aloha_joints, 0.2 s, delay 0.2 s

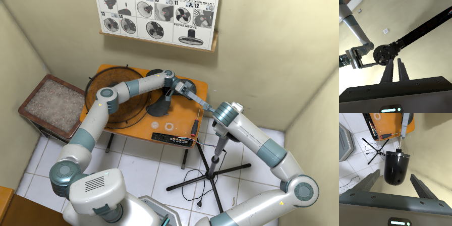R joints 105 41 -81 117 -94 101 -5, 597 -202 1064, 35 -8 -93, 92 -17 36, 111. L joints 70 20 -87 53 -4 70 -41, 693 -54 928, -23 -97 6, 39 -15 -91, 16. Torso joints 626. Base. Camera 29 -257 2259, 37 23 -90, 48 -88 -3
[1.229, 0.347, -1.519, 0.927, -0.066, 1.228, -0.712, 0.12, 1.824, 0.713, -1.418, 2.034, -1.634, 1.761, -0.089, 0.87, 0.626, 0.000, 0.000, 0.000]

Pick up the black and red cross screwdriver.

[1.310, 0.607, -1.667, 1.193, 0.059, 1.244, -0.217, 0.27, 1.757, 0.718, -1.420, 2.209, -1.768, 1.534, -0.419, 0.69, 0.626, 0.000, 0.000, 0.000]
